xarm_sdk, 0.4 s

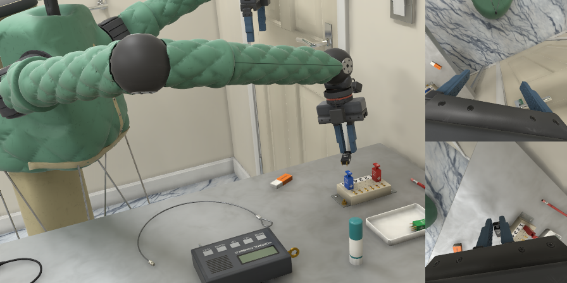R 905 -64 66, 16 -11 -98, 98 -11 17, 16. L 611 193 301, 0 0 -100, 0 100 0, 110. Camera 1084 -1273 673, -37 83 -42, 93 36 -12
right.set_servo_cartesian([904.8, -64.2, 66.5, 170.2, 5.2, 82.5])
right.set_gripper_position(123)
left.set_servo_cartesian([611.2, 193.4, 300.5, -180.0, 0.0, -179.9])
left.set_gripper_position(850)

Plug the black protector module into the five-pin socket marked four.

right.set_servo_cartesian([906.6, -64.2, 75.4, 166.5, 0.7, 83.4])
right.set_gripper_position(0)
left.set_servo_cartesian([612.1, 193.7, 299.8, -180.0, 0.0, -180.0])
